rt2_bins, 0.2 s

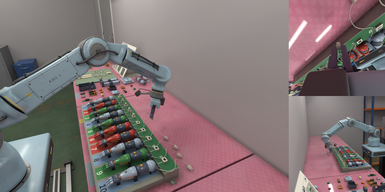R 641 130 54, -33 -15 -93, -41 -87 28, 11. Base. Camera 352 -501 492, 34 84 -44, 92 -39 -3

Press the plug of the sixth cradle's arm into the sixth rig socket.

0 121 130 130 144 147 145 255 128 128 128
